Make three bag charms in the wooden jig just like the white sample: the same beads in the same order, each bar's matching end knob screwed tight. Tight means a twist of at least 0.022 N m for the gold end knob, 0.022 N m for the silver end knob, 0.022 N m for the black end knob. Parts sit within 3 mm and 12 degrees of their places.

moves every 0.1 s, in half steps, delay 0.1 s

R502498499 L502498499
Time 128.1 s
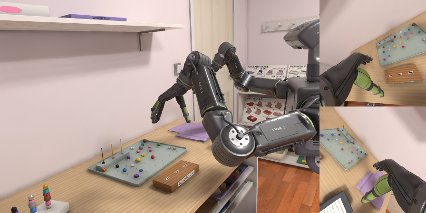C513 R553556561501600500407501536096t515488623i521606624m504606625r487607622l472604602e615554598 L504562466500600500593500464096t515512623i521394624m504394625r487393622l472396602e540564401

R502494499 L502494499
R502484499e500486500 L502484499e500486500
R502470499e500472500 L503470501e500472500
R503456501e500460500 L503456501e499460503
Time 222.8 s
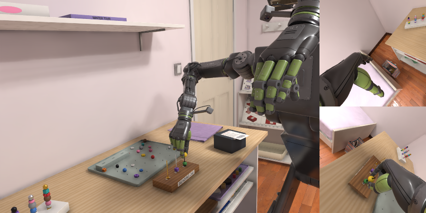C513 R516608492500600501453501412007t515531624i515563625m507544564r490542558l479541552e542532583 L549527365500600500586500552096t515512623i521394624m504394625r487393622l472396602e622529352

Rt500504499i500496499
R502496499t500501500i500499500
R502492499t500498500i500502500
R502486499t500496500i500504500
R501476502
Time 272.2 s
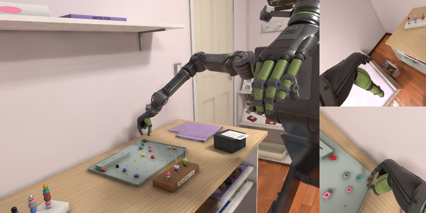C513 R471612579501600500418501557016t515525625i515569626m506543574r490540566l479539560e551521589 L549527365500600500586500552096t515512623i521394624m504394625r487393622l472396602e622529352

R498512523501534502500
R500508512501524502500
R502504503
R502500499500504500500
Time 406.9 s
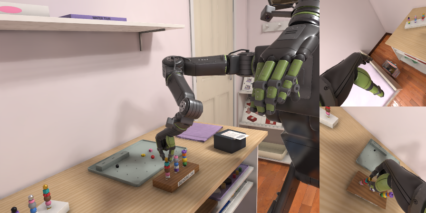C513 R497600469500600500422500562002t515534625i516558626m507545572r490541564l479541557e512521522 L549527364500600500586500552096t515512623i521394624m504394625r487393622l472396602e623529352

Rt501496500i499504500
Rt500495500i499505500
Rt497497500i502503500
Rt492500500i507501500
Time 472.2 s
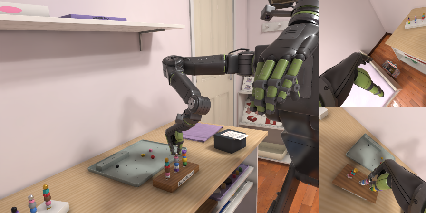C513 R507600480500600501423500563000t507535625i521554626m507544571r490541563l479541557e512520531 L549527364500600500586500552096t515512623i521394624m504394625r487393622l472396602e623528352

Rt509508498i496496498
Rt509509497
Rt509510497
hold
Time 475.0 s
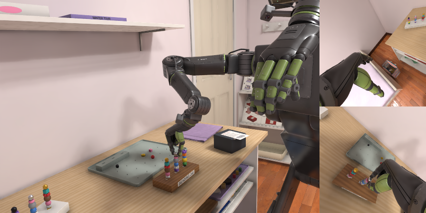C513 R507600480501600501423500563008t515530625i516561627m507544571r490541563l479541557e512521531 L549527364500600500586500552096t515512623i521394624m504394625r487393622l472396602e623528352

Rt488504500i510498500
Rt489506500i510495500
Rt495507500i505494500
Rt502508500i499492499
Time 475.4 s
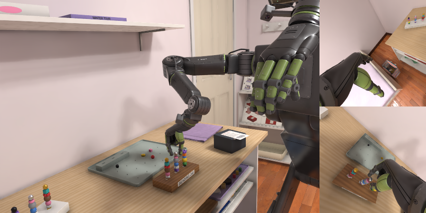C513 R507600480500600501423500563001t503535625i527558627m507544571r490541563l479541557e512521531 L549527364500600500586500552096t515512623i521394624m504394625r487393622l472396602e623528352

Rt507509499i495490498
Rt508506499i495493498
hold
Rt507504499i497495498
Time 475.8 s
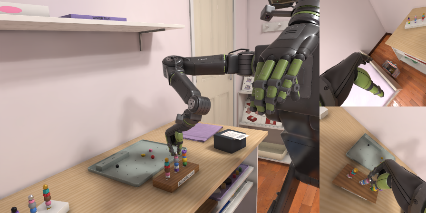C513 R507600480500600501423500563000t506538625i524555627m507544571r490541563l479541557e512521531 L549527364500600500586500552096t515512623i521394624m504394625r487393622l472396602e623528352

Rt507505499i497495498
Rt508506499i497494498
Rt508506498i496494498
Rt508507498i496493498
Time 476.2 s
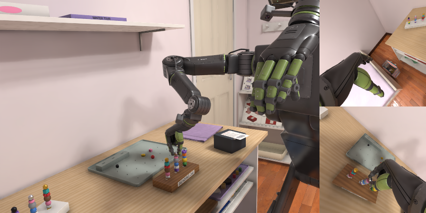C513 R507600480500600501423500563000t510536625i520557627m507544571r490541563l479541557e512521531 L549527364500600500586500552096t515512623i521394624m504394625r487393622l472396602e623528352

Rt508508497
hold
Rt503500500i498500500
Rt502497500i499502500
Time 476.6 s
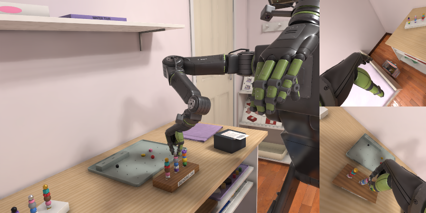C513 R507600480500600501423500563002t515534625i516559627m507544571r490541563l479541557e512521531 L549527364500600500586500552096t515512623i521394624m504394625r487393622l472396602e623528352

Rt501495500i499504500
Rt499496499i500504499
Rt494499500i504504500
Rt489502500i509500499
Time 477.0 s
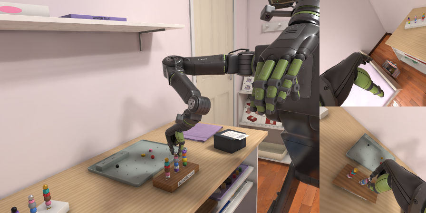C513 R507600480500600501423500563008t514530625i517561627m507544571r490541563l479541557e512521531 L549527364500600500586500552096t515512623i521394624m504394625r487393622l472396602e623528352

Rt488506500i511496500
Rt493507500i508494500
Rt500508499i501493499
Rt506509499i496491498
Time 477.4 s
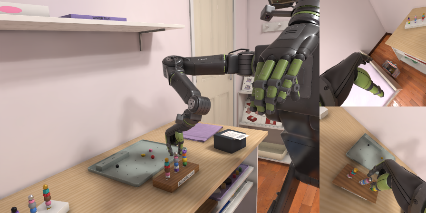C513 R507600480500600501423500563000t503537625i527556627m507544571r490541563l479541557e512521531 L549527364500600500586500552096t515512623i521394624m504394625r487393622l472396602e623528352

Rt508509499i495491498
Rt507504500i496494499
Rt507504499
R501500502t508504499i497495498
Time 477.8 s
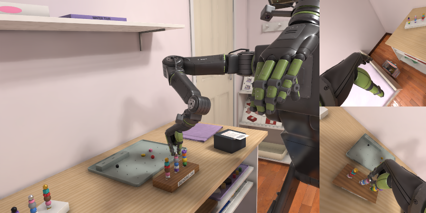C513 R507600480500600501423500563000t506538625i523555627m507544571r490541563l479541557e512521531 L549527364500600500586500552096t515512623i521394624m504394625r487393622l472396602e623528352

Rt508505499i496495498
Rt508506498
Rt508507498i496494498
Rt509507497i497493497
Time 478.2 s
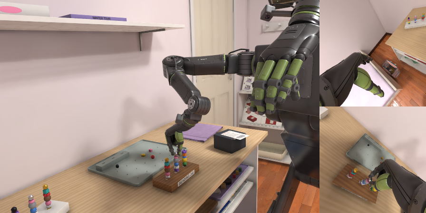C513 R507600480500600501423500563000t510535625i519557627m507544571r490541563l479541557e512521531 L549527364500600500586500552096t515512623i521394624m504394625r487393622l472396602e623528352

hold
hold
Rt502499500i499502500
Rt501496500i499505500
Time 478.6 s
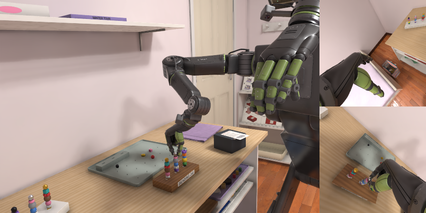C513 R507600480501600501423500563002t515534625i516558627m507544571r490541563l479541557e512521531 L549527364500600500586500552096t515512623i521394624m504394625r487393622l472396602e623528352

Rt500495500
Rt496497500i502503500
Rt491500500i507500500
Rt488504500i510496500
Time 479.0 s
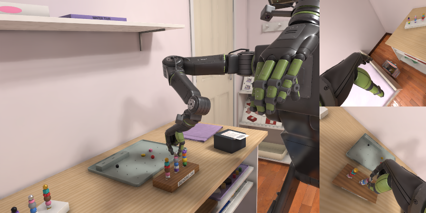C513 R507600480500600501423500563008t512530625i518562627m507544571r490541563l479541557e512521531 L549527364500600500586500552096t515512623i521394624m504394625r487393622l472396602e623528352

Rt490506500i509495500
Rt497507500i504493500
Rt504509500i499492499
Rt507509499i495490498
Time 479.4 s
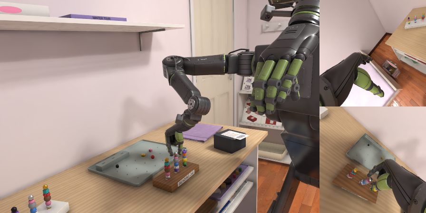C513 R507600480500600501423500563000t504538625i526555627m507544571r490541563l479541557e512521531 L549527364500600500586500552096t515512623i521394624m504394625r487393622l472396602e623528352

Rt508506499i496493498
Rt507504499i496494498
Rt508504499i497495498
Ri497496498
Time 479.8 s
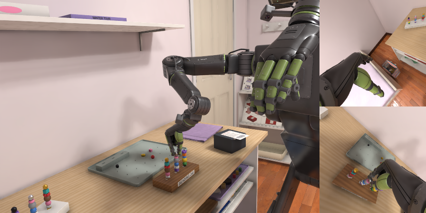C513 R507600480500600501423500563000t506536625i523553626m507544571r490541563l479541557e512521531 L549527364500600500586500552096t515512623i521394624m504394625r487393622l472396602e623528352

Rt509507498i497497498
Rt509508498i496496498
Rt509509497
Rt509511497i497496498
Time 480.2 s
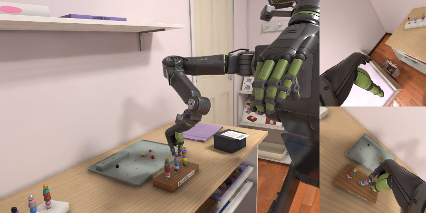C513 R507600480500600501423500563002t510532625i518553626m507544571r490541563l479541557e512521531 L549527364500600500586500552096t515512623i521394624m504394625r487393622l472396602e623528352

hold
Rt505503499i498505500
Rt504500499i499507500
Rt503498499i499508500
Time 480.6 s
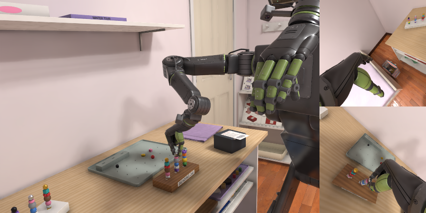C513 R507600480500600501423500563004t515531625i516556627m507544571r490541563l479541557e512521531 L549527364500600500586500552096t515512623i521394624m504394625r487393622l472396602e623528352

Rt499499500i501507500
Rt493500500i506503499
Rt489503500i510499500
Rt488506500i510495500
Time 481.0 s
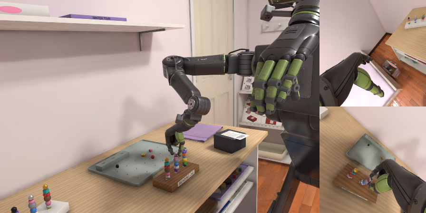C513 R507600480500600501423500563007t510531625i521561627m507544571r490541563l479541557e512521531 L549527364500600500586500552096t515512623i521394624m504394625r487393622l472396602e623528352

Rt494507500i506494500
Rt501508499i500493499
Rt507509499i496491498
Rt507509499i495491498
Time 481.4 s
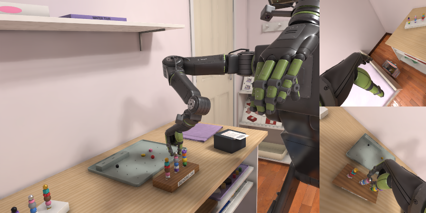C513 R507600480500600501423500563000t505539625i526554626m507544571r490541563l479541557e512521531 L549527364500600500586500552096t515512623i521394624m504394625r487393622l472396602e623528352

Rt507504500i496494499
hold
Rt508504499i497495498
Rt508506498i496495498
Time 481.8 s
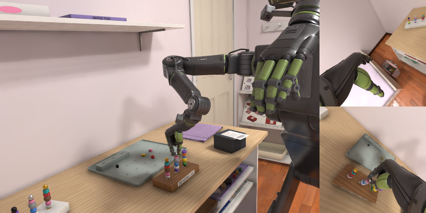C513 R507600480500600501423500563000t507536625i523554627m507544571r490541563l479541557e512521531 L549527364500600500586500552096t515512623i521394624m504394625r487393622l472396602e623528352

Rt509507498
Rt509508498i496496498
Rt510509497i497496498
hold
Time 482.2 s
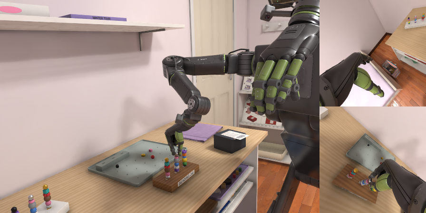C513 R507600480500600501423500563002t510532626i518554626m507544571r490541563l479541557e512521531 L549527364500600500586500552096t515512623i521394624m504394625r487393622l472396602e623528352

hold
Rt503501499i498506500
Rt501498499i498509500
Rt499498499i499508500
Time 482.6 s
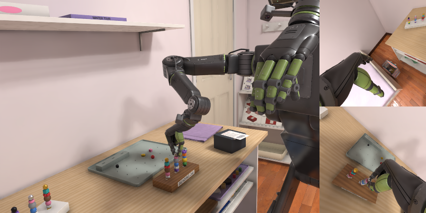C513 R507600480501600501423500563005t516531625i516558627m507544571r490541563l479541557e512521531 L549527364500600500586500552096t515512623i521394624m504394625r487393622l472396602e623528352

Rt496499500i504505500
Rt491502500i509500500
Rt488505500i511496500
Rt491507500i508494500
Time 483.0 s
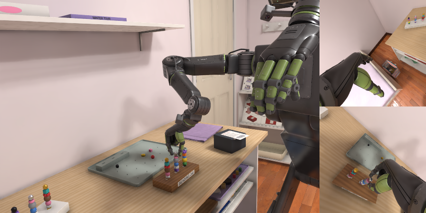C513 R507600480501600501423500563006t507532625i524560627m507544571r490541563l479541557e512521531 L549527364500600500586500552096t515512623i521394624m504394625r487393622l472396602e623528352

Rt498507500i502493499
Rt504509499i497492498
Rt508509499i495491498
Rt507505500i496494499
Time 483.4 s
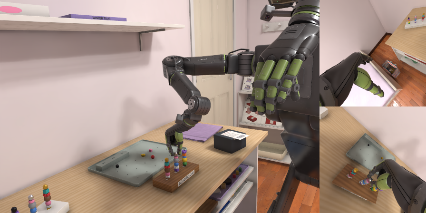C513 R507600480500600501423500563000t506539625i525554626m507544571r490541563l479541557e512521531 L549527364500600500586500552096t515512623i521394624m504394625r487393622l472396602e623528352

Rt507504500i497495499
Rt507505499i497495498
Rt508505498i497495497
Rt508506498i496495498
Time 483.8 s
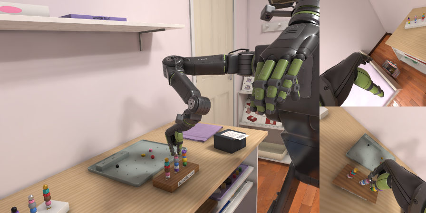C513 R507600480500600501423500563000t507535625i522554627m507544571r490541563l479541557e512521531 L549527364500600500586500552096t515512623i521394624m504394625r487393622l472396602e623528352

Rt509508498i496496498
Rt509509497i496496498
Rt509511497
Rt508512497
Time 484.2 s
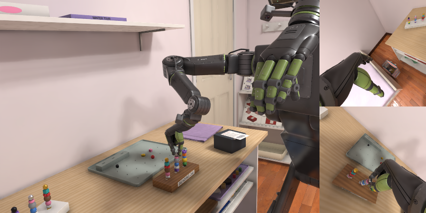C513 R507600480500600501423500563003t512531626i517554626m507544571r490541563l479541557e512521531 L549527364500600500586500552096t515512623i521394624m504394625r487393622l472396602e623528352

Rt504503499i499505500
Rt503500499i499508501
Rt502499499i499508500
Rt498499499i501506500
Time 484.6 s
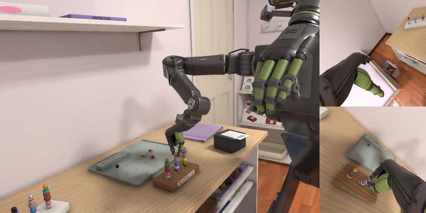C513 R507600480501600501423500563006t516531625i516559627m507544571r490541563l479541557e512521531 L549527364500600500586500552096t515512623i521394624m504394625r487393622l472396602e623528352

Rt492500500i506503499
Rt488504500i510498500
Rt489506500i510495500
Rt495507500i505494500
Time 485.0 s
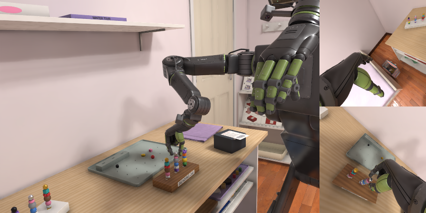C513 R507600480500600501423500563004t505533625i525559627m507544571r490541563l479541557e512521531 L549527364500600500586500552096t515512623i521394624m504394625r487393622l472396602e623528352

Rt502508500i499492499
Rt507509499i495491498
Rt509506499
hold
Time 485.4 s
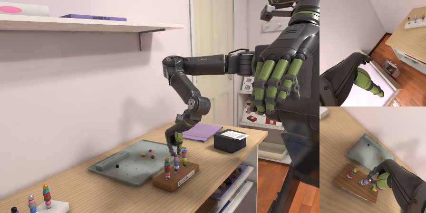C513 R507600480500600501423500563000t506539625i524554627m507544571r490541563l479541557e512521531 L549527364500600500586500552096t515512623i521394624m504394625r487393622l472396602e623528352

Ri497495498
Rt507505499
Rt508506499i497494498
Rt508506498i496494498
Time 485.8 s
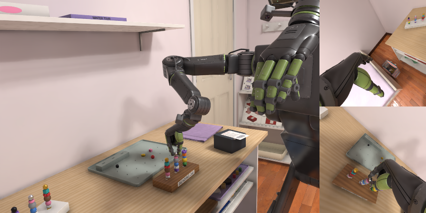C513 R507600480500600501423500563000t509536625i522556627m507544571r490541563l479541557e512521531 L549527364500600500586500552096t515512623i521394624m504394625r487393622l472396602e623528352

Rt508507497i496493497
Rt507507497i496492497
Rt506508497
Rt503500500i499501500
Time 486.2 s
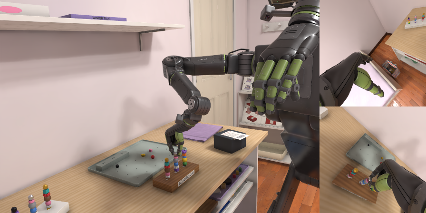C513 R507600480500600501423500563002t514534625i516557627m507544571r490541563l479541557e512521531 L549527364500600500586500552096t515512623i521394624m504394625r487393622l472396602e623528352

Rt502498500i500503500
Rt501495500i499505500
Rt499496500i500504500
R501500502t494498500i505502500
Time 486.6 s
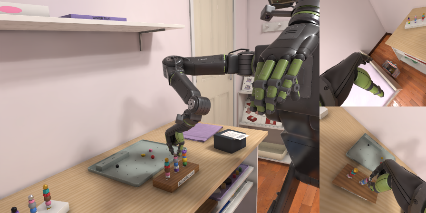C513 R507600480500600501423500563008t516531625i515562627m507544571r490541563l479541557e512521531 L549527364500600500586500552096t515512623i521394624m504394625r487393622l472396602e623528352

Rt489502500i509498500
Rt488506500i511495500
Rt493507500i507494500
Rt500508499i502493499
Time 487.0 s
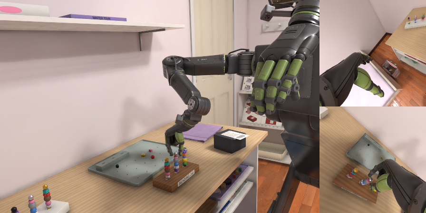C513 R507601480500600501423500563000t503535625i527557627m507544571r490541563l479541557e512521531 L549527364500600500586500552096t515512623i521394624m504394625r487393622l472396602e623528352

Rt505509499i496491498
Rt507509499i495491498
Rt507504500i496494499
Rt508504499
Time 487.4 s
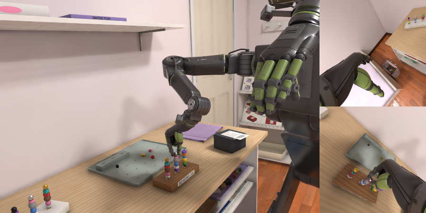C513 R507601480500600501423500563000t506539625i524555627m507544571r490541563l479541557e512521531 L549527364500600500586500552096t515512623i521394624m504394625r487393622l472396602e623528352

R503498501i497495498
Rt508505499i497495498
Rt508506498i496495497
Rt508508498i496495498
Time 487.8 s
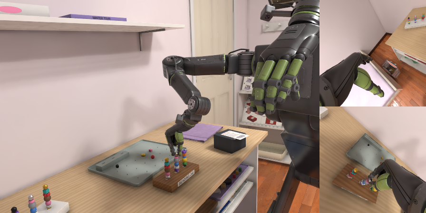C513 R507600480500600501423500563000t509534625i521554627m507544571r490541563l479541557e512521531 L549527364500600500586500552096t515512623i521394624m504394625r487393622l472396602e623528352

Rt509509497i496495498
hold
Rt508511497
Rt504502499i499505500
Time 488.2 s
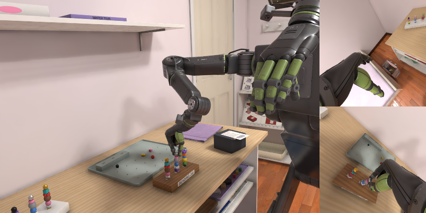C513 R507601480501600501423500563003t514532626i516554626m507544571r490541563l479541557e512521531 L549527364500600500586500552096t515512623i521394624m504394625r487393622l472396602e623528352

Rt503499499i499508500
Rt500498499i499508500
Rt496498500i502505500
Rt491501500i508501500
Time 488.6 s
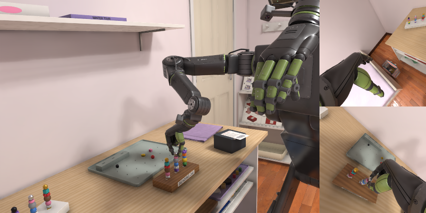C513 R507601480501600501423500563008t515530625i516562626m507544571r490541563l479541557e512521531 L549527364500600500586500552096t515512623i521394624m504394625r487393622l472396602e623528352

Rt488504500i511497500
Rt490506500i510495500
Rt496507500i503494500
Rt504509500i498492499
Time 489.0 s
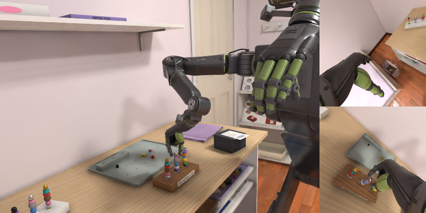C513 R507601480500600501423500563001t503535625i528558627m507544571r490541563l479541557e512521531 L549527364500600500586500552096t515512623i521394624m504394625r487393622l472396602e623528352

Rt508510499i495490498
Rt509506499i496493498
Rt507504499i496494498
Rt507504499
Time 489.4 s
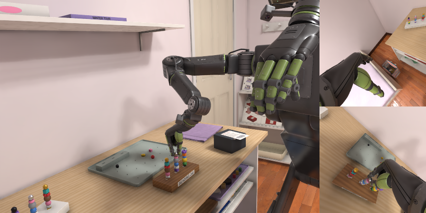C513 R507600480500600501423500563000t506537625i524553626m507544571r490541563l479541557e512521531 L549527364500600500586500552096t515512623i521394624m504394625r487393622l472396602e623528352

Rt508506498i497496498
Rt509507498i497496498
Rt509508498i496496498
Rt509509498i496496498
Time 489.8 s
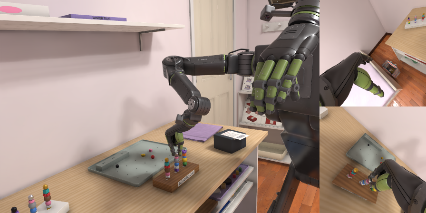C513 R507601480500600501423500563000t508534625i520553626m507544571r490541563l479541557e512521531 L549527364500600500586500552096t515512623i521394624m504394625r487393622l472396602e623528352

Rt509510497
Rt509511497
Rt505502499i499505500
Rt503500499i498507500
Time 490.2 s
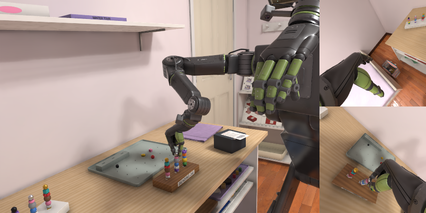C513 R507601480500600501423500563003t514532626i517555626m507544571r490541563l479541557e512521531 L549527364500600500586500552096t515512623i521394624m504394625r487393622l472396602e623528352

Rt502498499i498508500
Rt499498500i501507500
Rt494500500i506504499
Rt489503500i510499500
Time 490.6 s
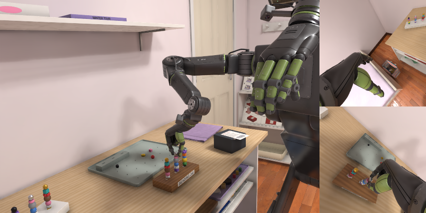C513 R507601480500600501423500563008t514530625i518562627m507544571r490541563l479541557e512521531 L549527364500600500586500552096t515512623i521394624m504394625r487393622l472396602e623528352

Rt488506500i510495500
Rt494507500i506494500
Rt501508499i500493499
Rt507509499i496491498
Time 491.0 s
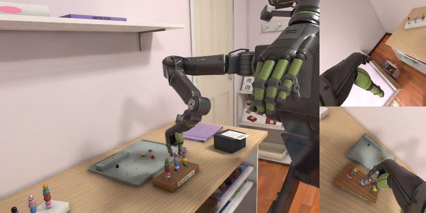C513 R507601480500600501423500563000t504537625i527556626m507544571r490541563l479541557e512521531 L549527364500600500586500552096t515512623i521394624m504394625r487393622l472396602e623528352

Rt508508499i495491498
Rt507504500i496494499
hold
Rt508504499i497495498
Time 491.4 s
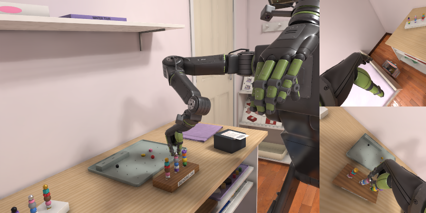C513 R507600480500600501423500563000t507538625i523555627m507544571r490541563l479541557e512521531 L549527364500600500586500552096t515512623i521394624m504394625r487393622l472396602e623528352

Rt508505498i497494497
Rt509506498i496495498
Ri496496498
Rt509510497i496496498
